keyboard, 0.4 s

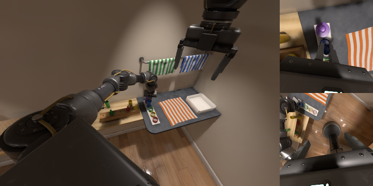R 183 161 281, 0 100 0, 82 0 -57, 110. L 95 659 613, 3 97 26, 99 0 -12, 15. Base. Head 35 44. Camera 779, 0 69 72, 100 0 0

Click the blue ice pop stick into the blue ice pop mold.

L> z21
